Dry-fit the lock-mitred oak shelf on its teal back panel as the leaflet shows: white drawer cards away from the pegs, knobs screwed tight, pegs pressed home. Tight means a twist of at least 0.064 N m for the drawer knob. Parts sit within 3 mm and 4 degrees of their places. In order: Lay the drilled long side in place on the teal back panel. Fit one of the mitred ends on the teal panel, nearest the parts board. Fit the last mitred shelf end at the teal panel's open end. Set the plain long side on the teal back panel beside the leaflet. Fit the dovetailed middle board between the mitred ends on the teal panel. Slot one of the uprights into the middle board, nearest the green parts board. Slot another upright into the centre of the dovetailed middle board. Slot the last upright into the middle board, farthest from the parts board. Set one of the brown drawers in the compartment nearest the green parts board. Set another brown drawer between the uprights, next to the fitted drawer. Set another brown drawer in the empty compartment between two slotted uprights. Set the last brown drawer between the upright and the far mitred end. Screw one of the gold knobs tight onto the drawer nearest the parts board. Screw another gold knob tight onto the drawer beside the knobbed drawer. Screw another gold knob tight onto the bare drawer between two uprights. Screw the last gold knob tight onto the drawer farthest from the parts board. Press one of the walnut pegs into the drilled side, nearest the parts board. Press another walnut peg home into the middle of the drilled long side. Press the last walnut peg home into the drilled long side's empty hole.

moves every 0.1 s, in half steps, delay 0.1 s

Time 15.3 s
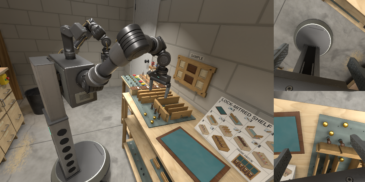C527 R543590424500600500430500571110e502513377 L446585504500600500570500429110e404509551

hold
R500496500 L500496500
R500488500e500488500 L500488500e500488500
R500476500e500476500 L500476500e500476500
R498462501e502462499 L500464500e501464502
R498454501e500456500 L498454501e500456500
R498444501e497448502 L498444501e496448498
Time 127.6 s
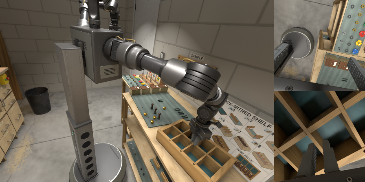C527 R594635373500600500520500402014e554532341 L446537592500600500593500537110e386467577

hold
B500500501
B500500507
B500500519
R499500503 B500500535
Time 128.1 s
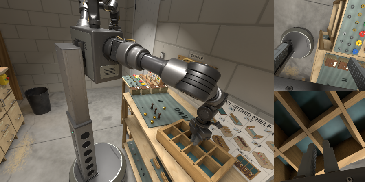C527 R594635373500600500520500402014e554532341 L446537592500600500593500537110e385467577

R499498506 L497500502 B500500548
R499498506 B500500558
L494502502 B500500567
R499498503 B500500573
L497500499 B500500576
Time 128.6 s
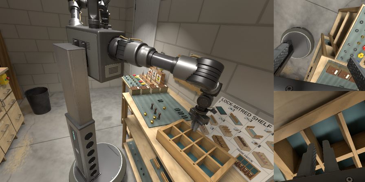C527 R605635404500600500538500407014e571532365 L419537592500600500585500553110e362467566

R500500500499498498500 B500500576
B500500573
R500500500500500500500 B500500570
B500500562
B500500551
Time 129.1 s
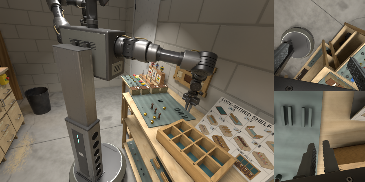C527 R610635453500600500562500422014e588532406 L380537583500600500567500574110e332467543

R501500497 L502498499 B500500538
L504498499 B500500525
R501502494 B500500512
R501502494 L506500501
hold
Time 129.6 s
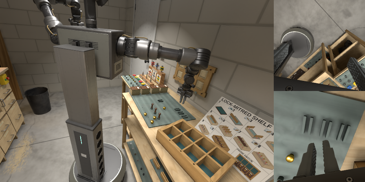C527 R608635475500600500571500430014e592532426 L363537575500600500557500582110e321467529

hold
hold
hold
R494498521500494500503
R490498543500488500500
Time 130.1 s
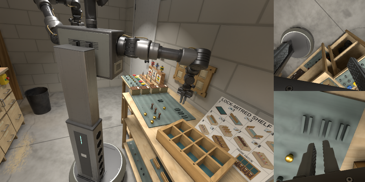C527 R608635474500600500571500430014e592532426 L363537576500600500557500582110e321467530

R484498578500480500500
R479498598500474500500
R474496616500468500500
R473496619500466500500
R472496621499466498500
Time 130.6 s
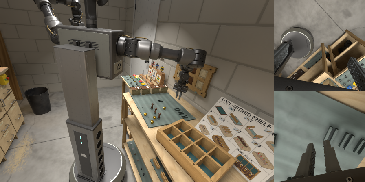C527 R603634496500600500584500446017e594535440 L364537576500600500557500582110e321467530

R473496619499468498500
R472494621500468500500e485504615
R473496619500468500500
R474496620500468500500
R473496619500468500500
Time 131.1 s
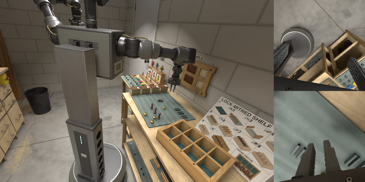C527 R597634525500600500596500471017e591537468 L363537575500600500557500582110e322467530

R472494621502466499500
R473496619502466499500
R474498616500468500500
R475498608500470500500
R478504596500474500500
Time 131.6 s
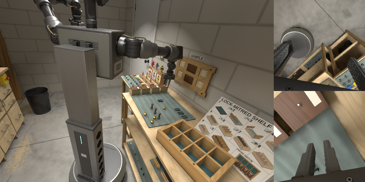C527 R590633554500600500600500498017e579539497 L363537575500600500557500582110e322467530

R483510583502478499500
R488520561502484499500
R493524540501488497500
R496520519
R500508507
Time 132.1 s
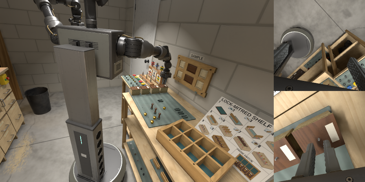C527 R586637570500600500599500514017e559545518 L363537576500600500557500582110e322467530

hold
hold
hold
hold
R500508500
